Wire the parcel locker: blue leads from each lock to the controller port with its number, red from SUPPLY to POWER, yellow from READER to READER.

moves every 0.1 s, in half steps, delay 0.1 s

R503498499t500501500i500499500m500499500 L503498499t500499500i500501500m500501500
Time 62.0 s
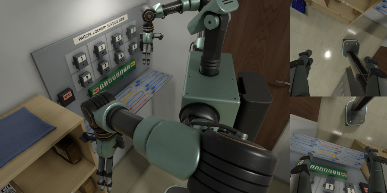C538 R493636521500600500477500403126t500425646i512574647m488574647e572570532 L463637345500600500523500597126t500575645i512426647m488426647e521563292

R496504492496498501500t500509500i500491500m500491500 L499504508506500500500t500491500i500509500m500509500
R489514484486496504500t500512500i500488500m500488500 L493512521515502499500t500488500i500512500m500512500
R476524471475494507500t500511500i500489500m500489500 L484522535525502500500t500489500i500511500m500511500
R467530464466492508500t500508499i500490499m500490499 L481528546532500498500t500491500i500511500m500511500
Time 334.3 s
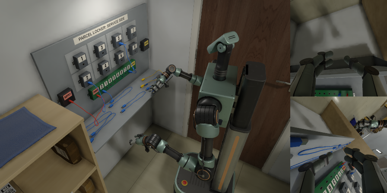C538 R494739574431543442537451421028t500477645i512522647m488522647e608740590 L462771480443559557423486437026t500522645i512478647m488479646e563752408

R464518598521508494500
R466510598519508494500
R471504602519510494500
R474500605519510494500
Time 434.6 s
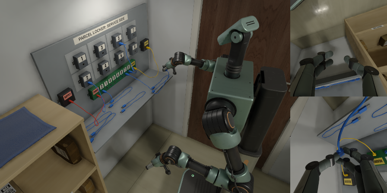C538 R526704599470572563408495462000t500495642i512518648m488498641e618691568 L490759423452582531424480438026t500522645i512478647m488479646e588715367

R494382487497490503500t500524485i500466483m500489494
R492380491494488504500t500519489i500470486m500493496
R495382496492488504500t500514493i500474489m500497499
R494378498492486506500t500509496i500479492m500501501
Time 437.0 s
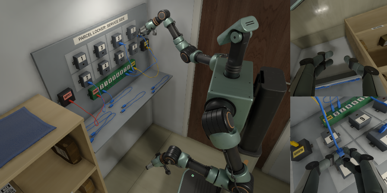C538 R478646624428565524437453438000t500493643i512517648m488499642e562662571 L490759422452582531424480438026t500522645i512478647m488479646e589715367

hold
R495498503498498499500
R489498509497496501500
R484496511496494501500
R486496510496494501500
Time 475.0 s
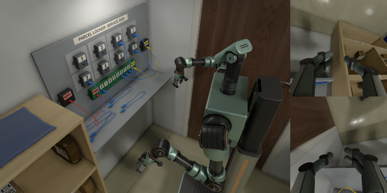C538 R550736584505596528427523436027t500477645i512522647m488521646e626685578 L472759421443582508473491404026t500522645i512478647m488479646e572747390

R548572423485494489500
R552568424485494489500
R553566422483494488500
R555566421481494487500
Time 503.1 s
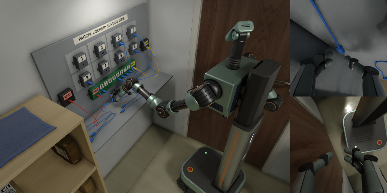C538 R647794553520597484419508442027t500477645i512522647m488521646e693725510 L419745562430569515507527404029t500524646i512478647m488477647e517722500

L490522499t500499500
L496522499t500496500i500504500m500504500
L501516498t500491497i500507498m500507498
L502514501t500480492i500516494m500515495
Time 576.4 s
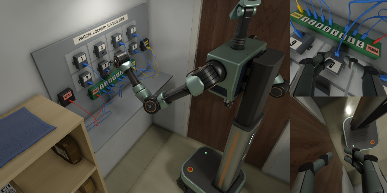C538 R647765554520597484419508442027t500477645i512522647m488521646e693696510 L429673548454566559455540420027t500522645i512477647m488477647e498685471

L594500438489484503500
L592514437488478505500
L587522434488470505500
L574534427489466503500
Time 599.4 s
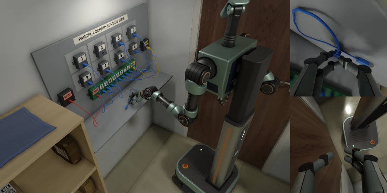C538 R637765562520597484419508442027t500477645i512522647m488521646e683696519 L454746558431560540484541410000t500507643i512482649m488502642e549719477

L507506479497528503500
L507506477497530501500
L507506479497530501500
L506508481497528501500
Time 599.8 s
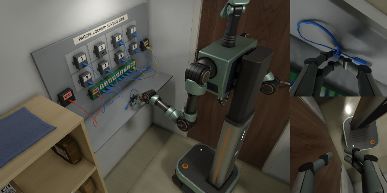C538 R637765562520597484419508442027t500477645i512522647m488521646e683696519 L455748554439560552466539414000t500507643i512482649m488502642e546719467

L504510489499516502500
L502512494
L502510501
L502506501t500490495i500515495
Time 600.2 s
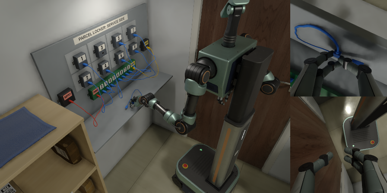C538 R637765562520597484419508442027t500477645i512522647m488521646e683696519 L456750552444560557457538418000t500507643i512482649m488502642e542718460

Lt500496499i500505499
Lt500501500i500499500m500499500
Lt500502500i500498500m500498500
L500498500t500503499i500497499m500496500
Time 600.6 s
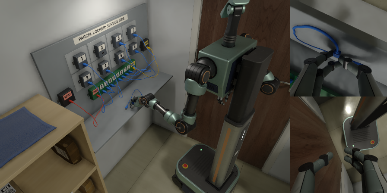C538 R637765562520597484419508442027t500477645i512522647m488521646e683696519 L456751552444560557457538418000t500508644i512480650m488503642e542718460

Lt500504500i500497499m500494501
Lt500511501i500493498m500481504
Lt500511501i500497498m500481504
Lt500511502i500500499m500483504
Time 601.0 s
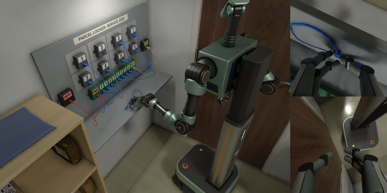C538 R637765562520597484419508442027t500477645i512522647m488521646e683696519 L456750552443560557457538418012t500513644i512476648m488493643e542718460

Lt500510502i500503499
L501500498t500510502m500495501
L501494496t500510502
L506486496498498499500t500510502m500498500
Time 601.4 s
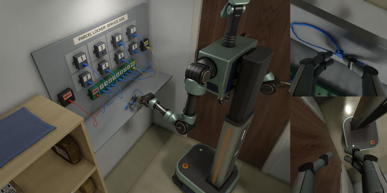C538 R637765562520597484419507442027t500477645i512522647m488521646e683696518 L456750552443559557457538418024t500520644i512478647m488480646e542718460

L511484499490490497500t500507502
L516484503485478493500t500501501
L518486504482470492500t500496500
L518488502481470494500t500494499
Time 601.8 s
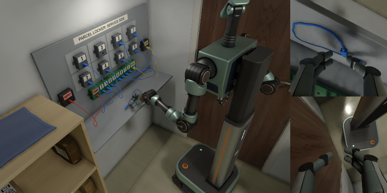C538 R637765562520597484419508442027t500477645i512522647m488521646e683696518 L458747552440565547467533412033t500528646i512478647m488479646e545719465

L513492500487480496500
hold
hold
hold
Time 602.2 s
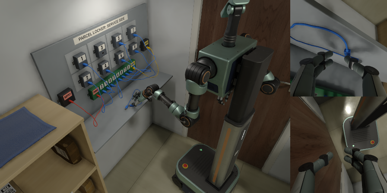C538 R637765562520597484419507442027t500477645i512522647m488521646e683696518 L460746552437570535478527406028t500523645i512478647m488479646e551719475

L500498500
hold
hold
hold
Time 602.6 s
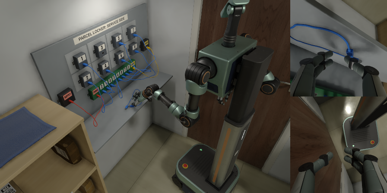C538 R637765562520597484419508442027t500477645i512522647m488521646e683696518 L460746552437570535478527406027t500523645i512478647m488479646e551719475

L499498497
L495498490 B500499497
L490498480500498500500 B499498493
L485500470500494500500 B498496488
L479498462500492500500 B497494484
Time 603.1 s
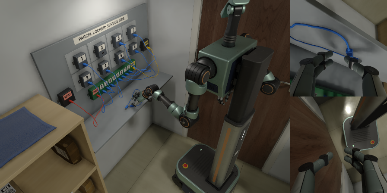C538 R638765562520597484418508443027t500477645i512522647m488521646e684696518 L459746552437570535478527406027t500523645i512478647m488479646e550719474

L476498457500492500500 B496493481
L475498454500492500500 B496493479
L477498455499492502500 B496494480
L478498459500494500500 B497494482
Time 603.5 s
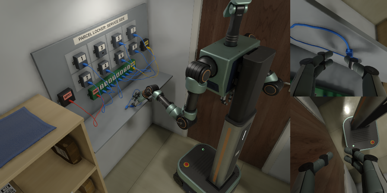C538 R644765561519597483415507447027t500477645i512522647m488521646e687696515 L460746552437570535478527406027t500523645i512478647m488479646e545719470

L481500469500494500500 B498495486
L486500479 B499497491
B499499496
hold
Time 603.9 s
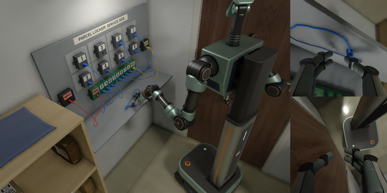C538 R649765560518597482413507451027t500477645i512522647m488521646e690696512 L460746552437570535478527406027t500523645i512478647m488479646e541717467

hold
hold
hold
L501498498500492500500
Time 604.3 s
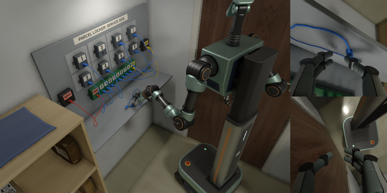C538 R649765560518597482413508451027t500477645i512522647m488521646e690696512 L460746552437570535478527406027t500523645i512478647m488479646e541717467

L501500496500482500500
L502502494500474500500
L500502494500470500500
L500502494500466500500
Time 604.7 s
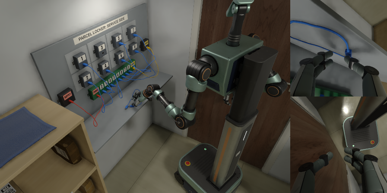C538 R649765560518597482413508451027t500477645i512522647m488521646e690696512 L460746551434570528488527404027t500523645i512478647m488479646e544718471

L501502492500464500500
L501502492500464500500
L499502491500464500500t500502501
L498504493500466500500
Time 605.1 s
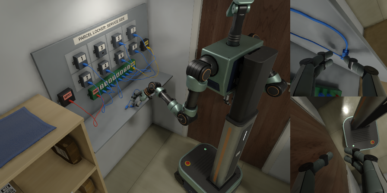C538 R649765560518597482413508451027t500477645i512522647m488521646e690696512 L459747549429569511511527404026t500521645i512478647m488479646e548719480

L498504493500466500500
L498504493500466500500
L498502493500466500500
L498500493500472500500
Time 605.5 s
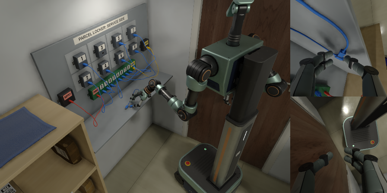C538 R649765560518597482413508451027t500477645i512522647m488521646e690696512 L459748547428570494534527410028t500523646i512478647m488479646e549718489

L500500494500480500500t500499500
L499508496500490500500t500494498i500504499m500503500
L501518498500496500500t500496500i500504500m500502501
L501516498t500496500i500505500m500504501
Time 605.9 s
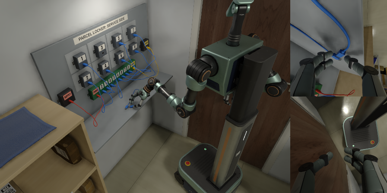C538 R649765560518597482413508451027t500477645i512522647m488521646e690696512 L459749546430570483547527416026t500522646i512478647m488479646e548718494

L500510500t500494499i500505499m500504499
L500510500t500483493i500514495m500514495
L499510502t500476488i500519492m500519492
Lt500470482i500526488m500525488
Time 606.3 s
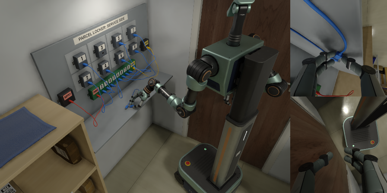C538 R649765560518597482413507451027t500477645i512522647m488521646e690696512 L459751546430569482548527416011t500513644i512485646m488485645e548717494

L500500500t500474484i500526488m500518491
L500490500t500475485i500529486
L500476500t500477486i500532484m500509496
L503464497t500480488i500532484m500507497
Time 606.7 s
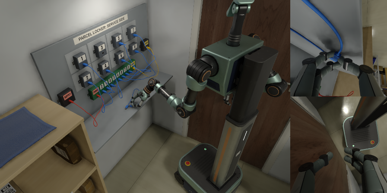C538 R649765560518597482413507451027t500477645i512522647m488521646e690696512 L459750546430570483548527416000t500506641i512483646m488501639e548718494

L506468496t500485492i500528487m500503499
L506482496t500490496i500524490m500499501
Lt500495499i500519493m500496503
hold
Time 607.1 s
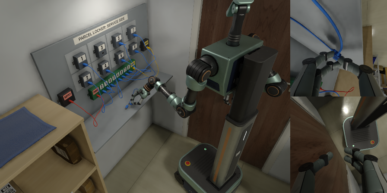C538 R649765560518597482413508451027t500477645i512522647m488521646e690696512 L459745546430570483547527416000t500507642i512483647m488500640e548718494

Lt500492497
Lt500489495i500519492m500500501
hold
R513514487501500498500 L500490500500506500500
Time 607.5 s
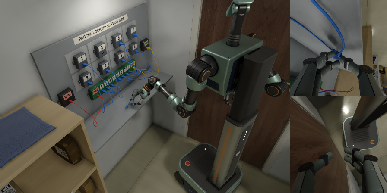C538 R649765560518597482413508451027t500477645i512522647m488521646e690696512 L459745546430569483547527416001t500509644i512484646m488497642e549718494

R536542467501498492500 L499478504502514501500
R553562448501500490500 L498462508504522506500i500519493m500501499
R557568441505504491500 L493446515508526515500
R553568435506504494500 L489436520511530518500
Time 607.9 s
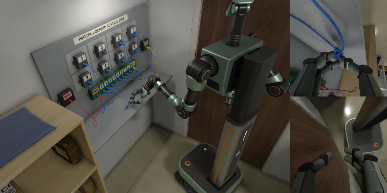C538 R655773555523596482414511451027t500477645i512522647m488521646e690692507 L459741547428569490540529413001t500509644i512484647m488498642e549718492

R546566431506504494500 L487434521513530513500
R532550441504502495500 L486444517513532504500
R514522469 L486458510513534498500
L490466505513536494500
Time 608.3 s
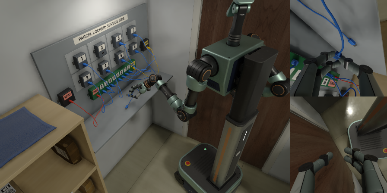C538 R664786542527595485413517453027t500477645i512522647m488521646e688685498 L456728551423562511518539410001t500509644i512484647m488498642e547719485

L494464506513538494500t500487494i500521491m500502499
L498466506509538492500
L501468504499538489500t500489496i500520492m500501500
L488468511493538489500t500485494i500523490m500503499
